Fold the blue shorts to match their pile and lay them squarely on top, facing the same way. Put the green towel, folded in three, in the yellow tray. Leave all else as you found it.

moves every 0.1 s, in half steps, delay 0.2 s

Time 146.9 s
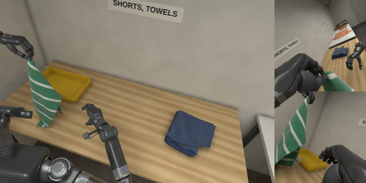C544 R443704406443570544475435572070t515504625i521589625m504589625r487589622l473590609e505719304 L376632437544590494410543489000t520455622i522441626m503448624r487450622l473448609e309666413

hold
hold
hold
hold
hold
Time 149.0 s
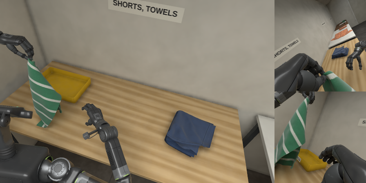C544 R443704406443570544475435572070t515504625i521589625m504589625r487589622l473590609e505719304 L376632437544590494410543489000t520455622i522441626m503448624r487450622l473448609e309666413

hold
hold
hold
hold
hold
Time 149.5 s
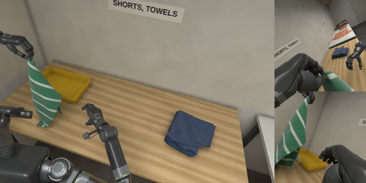C544 R443704406443570544475435572070t515504625i521589625m504589625r487589622l473590609e505719304 L376632437544590494410543489000t520455622i522441626m503448624r487450622l473448609e309666413

hold
hold
hold
hold
hold
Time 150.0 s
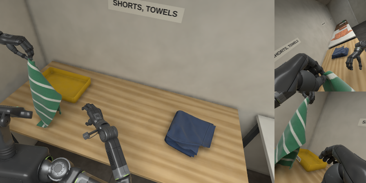C544 R443704406443570544475435572070t515504625i521589625m504589625r487589622l473590609e505719304 L376632437544590494410543489000t520455622i522441626m503448624r487450622l473448609e309666413

hold
hold
hold
hold
hold
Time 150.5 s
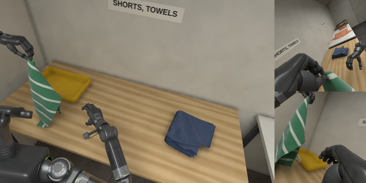C544 R443704406443570544475435572070t515504625i521589625m504589625r487589622l473590609e505719304 L376632437544590494410543489000t520455622i522441626m503448624r487450622l473448609e309666413

hold
hold
hold
hold
hold
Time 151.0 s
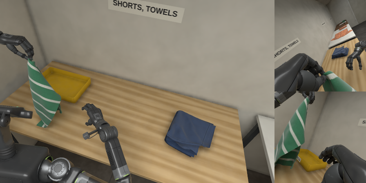C544 R443704406443570544475435572070t515504625i521589625m504589625r487589622l473590609e505719304 L376632437544590494410543489000t520455622i522441626m503448624r487450622l473448609e309666413

hold
L498496498506500501500
L500496498512500502500
L500496498518498503500
L502496498520498504500
L500496500521498506500
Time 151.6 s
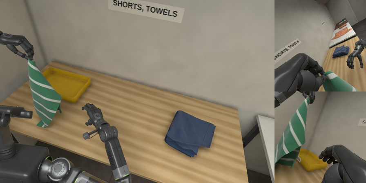C544 R443704406443570544475435572070t515504625i521589625m504589625r487589622l473590609e505719304 L377632438542591501410542491000t520455622i522441626m503448624r487450622l473448609e309666412

L502496500525498507500e494490491
L502496498527498507500
L502494498530498505500
L504496501531498506500
L504498501531498508500
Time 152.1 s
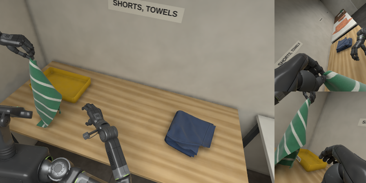C544 R443704406443570544475435572070t515504625i521589625m504589625r487589622l473590609e505719304 L377631439537591520408539498000t520454622i522441626m503448624r487450622l473448609e307664410

L504498501533498508500i497526488
L504496501533496508500
L502496500533496508500
L504496499533498508500
L504498499533498508500
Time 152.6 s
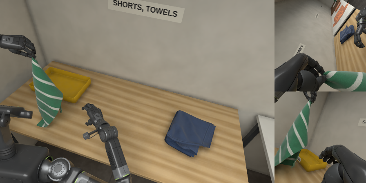C544 R443704406443570544475435572070t515504625i521589625m504589625r487589622l473590609e505719304 L379630441530582549405531506000t521454622i523441626m504450623r487450622l473448609e305663410

L504498501533498508500
L502498502531498508500e484500497
L502498502529498507500
L502498500527498507500
L504500501526498505500
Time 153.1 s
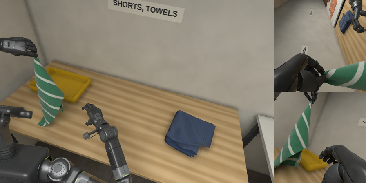C544 R443704406443570544475435572070t515504625i521589625m504589625r487589622l473590609e505719304 L380630442524568569403522512000t521454622i523441626m504451622r487450622l473448609e303664410

L502500500524498504500
L500500500521498506500
L500498500517498505500
L500498500514500502500
L500498498510500502500
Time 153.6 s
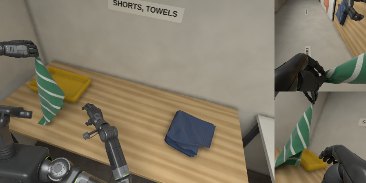C544 R443704406443570544475435572070t515504625i521589625m504589625r487589622l473590609e505719303 L381630444519552583402514514000t521454622i523441626m504452622r487450622l473448609e300665410

hold
hold
hold
hold
hold
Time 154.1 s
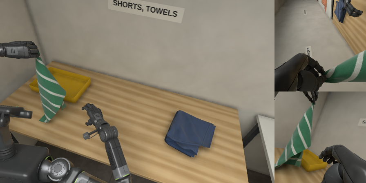C544 R443704406443570544475435572070t515504625i521589625m504589625r487589622l473590609e505719303 L382630444518548586402512514000t521454622i523441626m504452622r487450622l473448609e300665410

hold
hold
hold
R497490495 L497490495
R497476493502500500500e499472492 L496476491e514488502
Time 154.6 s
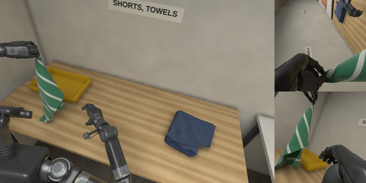C544 R443704406443570544475435572070t515504625i521589625m504589625r487589622l473590609e505719303 L382630444518548586402512514000t521454622i523441626m504452622r487450622l473448609e300665410

R497460493e501446486 L496458487502500500500e518478501
R497448493502500498500e501426486 L496444487e519464497
R497442493e503426492 L495442493e519460493
R498438498e505428497 L496440497e520456489
R498448502e505436497 L498448502e514460490
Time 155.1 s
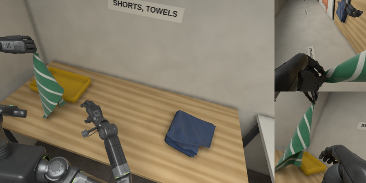C544 R443694405443569545475434571070t515504625i521589625m504589625r487589622l473590609e505706301 L381618441518547586402512514000t521454622i523441626m504452622r487450622l473448609e304658409

R498454502e503440494 L498452502e510462492
R498454500e503440494 L498456502e508462491
R498452500e503438494 L498454500e508462491
R498454500e503440496 L498456502e508462491
R498456502e503442496 L497456504e510464492
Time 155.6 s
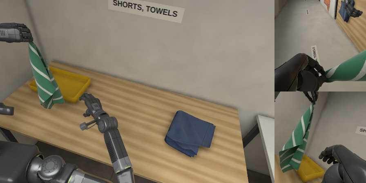C544 R443682405443569544475434571070t515504625i521589625m504589625r487589622l473590609e506692300 L382607442518548586402512514000t521454622i523441626m504452622r487450622l473448609e306649407

R498458502e502444498 L497460506e511468494
R497466504498500500500e501446496 L497466506e509472497
R497476504e501452496 L497478506e506480501
Re501472496 L499492504498500500500e509498504
R498498502 L499500504
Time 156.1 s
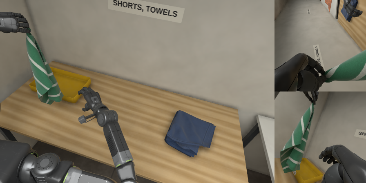C544 R443672406443570544475435571070t515504625i521589625m504589625r487589622l473590609e507675300 L382597443518548586402512514000t521454622i523441626m504452622r487450622l473448609e309639405

hold
hold
hold
hold
B500499500
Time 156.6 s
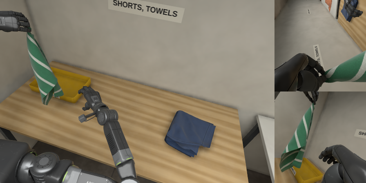C544 R443672406443570544475435571070t515504625i521589625m504589625r487589622l473590609e507674300 L382597444518549586402512514000t521454622i523441626m504452622r487450622l473448609e310640405

B500494498
B499486494
B499476489
B498467486
B498459483
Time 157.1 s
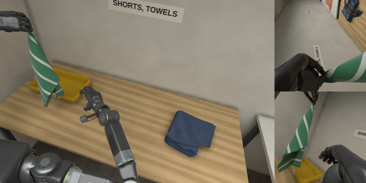C544 R447672405444570544475435572070t515504625i521589625m504589625r487589622l473590609e509674298 L385597444519548585402512515000t521454622i523441626m504452622r487450622l473448609e313639405

B497453480
B497447477
B497443475
Ll500501500 B496440474
B496439473
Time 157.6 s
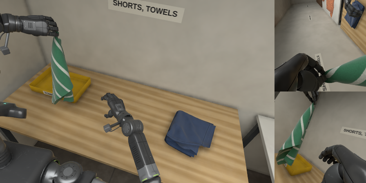C544 R477672395447570548481435573070t515504625i521589625m504589625r487589622l473590609e529674285 L419597438525548584403512522000t521454622i523441626m504452622r487450622l473448609e341639405

B496438473
B496440474
B496442475
B497447477
B498453479
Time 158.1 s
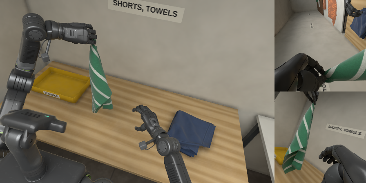C544 R520672376452570554489435575070t515504625i521589625m504589625r487589622l473590609e562674260 L467597424534548581406512532000t521454622i523441627m504452622r487450622l472449609e388639400

B498459482
B498467485
B499474489
B499484493
B500492497
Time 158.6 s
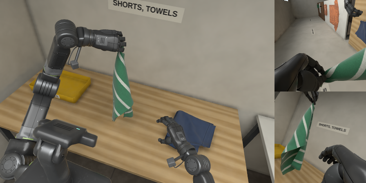C544 R542672364456570556493435575070t515504625i521589625m504589625r487589622l473590609e576674246 L491597415538548579408512538000t521454622i523441627m504452622r487450622l472449609e410640396

hold
hold
hold
hold
L503498494
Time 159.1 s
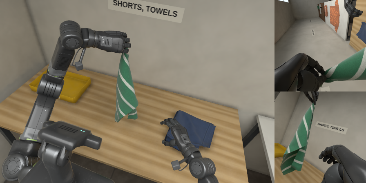C544 R544672362456570557493435576070t515504625i521589625m504589625r487589622l473590609e579674243 L494597414539548578408512538000t521453622i523441627m504452622r487450622l472449609e415640395

hold
hold
hold
hold
hold
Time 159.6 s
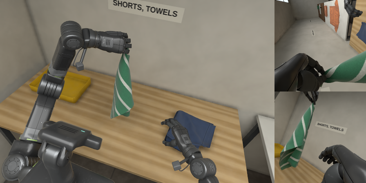C544 R545672362456570557494435575070t515504625i521589625m504589625r487589622l473590609e579674243 L495597414539548578408512538000t521453622i523441627m504452622r487450622l472449609e415639395

hold
hold
hold
hold
hold
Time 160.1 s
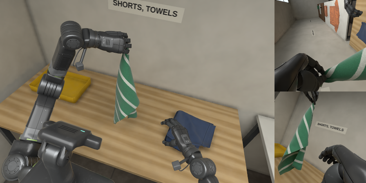C544 R545672362456570557494435575070t515504625i521589625m504589625r487589622l473590609e579674243 L495597414539548578408512538000t521453622i523441627m504452622r487450622l472449609e416639395

hold
hold
hold
hold
hold
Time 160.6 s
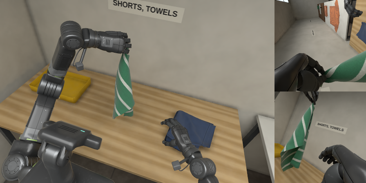C544 R545672362456570557494435575070t515504625i521589625m504589625r487589622l473590609e579674243 L495597414539548578408512538000t521453622i523441627m504452622r487450622l472449609e416639395

hold
hold
hold
hold
hold
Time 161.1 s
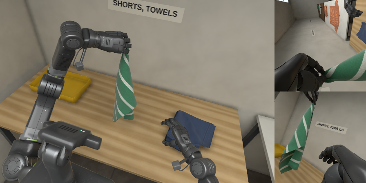C544 R545672362456570557494435575070t515504625i521589625m504589625r487589622l473590609e579674243 L495597414539548578408512538000t521454622i523441627m504452622r487450622l472449609e416639395

hold
hold
hold
hold
hold
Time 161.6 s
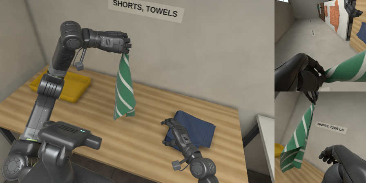C544 R545672362456570557494435575070t515504625i521589625m504589625r487589622l473590609e579674243 L495597414539548578408512538000t521454622i523441627m504452622r487450622l472449609e416639395

hold
hold
hold
hold
hold
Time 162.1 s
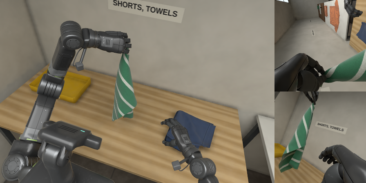C544 R545672362456570557494435575070t515504625i521589625m504589625r487589622l473590609e579674243 L495597414539548578408512538000t521454622i523441627m504452622r487450622l472449609e416639395

hold
hold
hold
hold
hold
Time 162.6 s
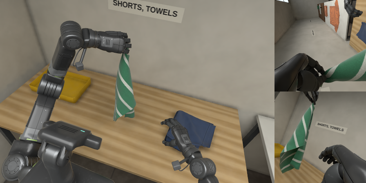C544 R545672362456570557494435575070t515504625i521589625m504589625r487589622l473590609e579674243 L495597414539548578408512538000t521454622i523441627m504452622r487450622l472449609e416639395

hold
hold
hold
hold
hold
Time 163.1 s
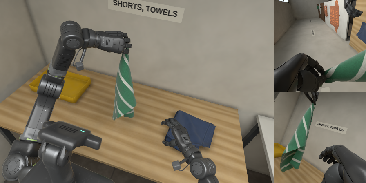C544 R545672362456570557494435575070t515504625i521589625m504589625r487589622l473590609e579674243 L495597414539548578408512538000t521454622i523441627m504452622r487450622l472449609e416639395

hold
hold
hold
hold
hold
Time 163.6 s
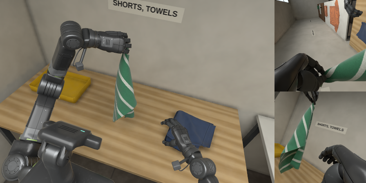C544 R545672362456570557494435575070t515504625i521589625m504589625r487589622l473590609e579674243 L495597414539548578408512538000t521454622i523441627m504452622r487450622l472449609e416639395

hold
hold
hold
hold
hold
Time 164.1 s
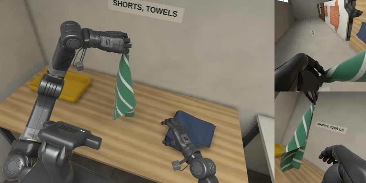C544 R545672362456570557494435575070t515504625i521589625m504589625r487589622l473590609e579674243 L495597414539548578408512538000t521454622i523441627m504452622r487450622l472449609e416639395

hold
hold
hold
hold
hold
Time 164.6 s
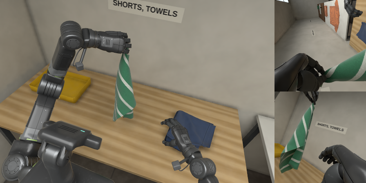C544 R545672362456570557494435575070t515504625i521589625m504589625r487589622l473590609e579674243 L495597414539548578408512538000t521454622i523441627m504452622r487450622l472449609e416639395

hold
hold
hold
hold
hold
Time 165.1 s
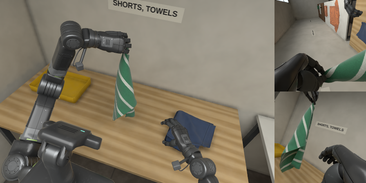C544 R545672362456570557494435575070t515504625i521589625m504589625r487589622l473590609e579674243 L495597414539548578408512538000t521454622i523441627m504452622r487450622l472449609e416639395

hold
hold
hold
hold
hold
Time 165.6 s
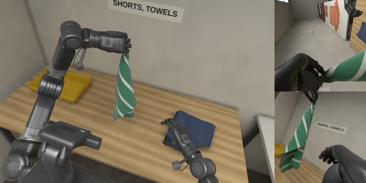C544 R545672362456570557494435575070t515504625i521589625m504589625r487589622l473590609e579674243 L495597414539548578408512538000t521454622i523441627m504452622r487450622l472449609e416639395

hold
hold
hold
hold
hold
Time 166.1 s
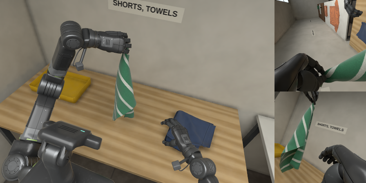C544 R545672362456570557494435575070t515504625i521589625m504589625r487589622l473590609e579674243 L495597414539548578408512538000t521454622i523441627m504452622r487450622l472449609e416639395

L465502481
L435506466
L420508461
L425512464
L434518470
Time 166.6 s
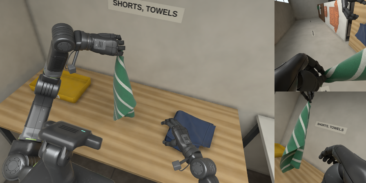C544 R545672362456570557494435575070t515504625i521589625m504589625r487589622l473590609e579674243 L484598408539548579409512539000t521454622i523441627m504452622r487450622l472449609e409642397

L441520475
L449522481
L454524486
L461526491
L468526496
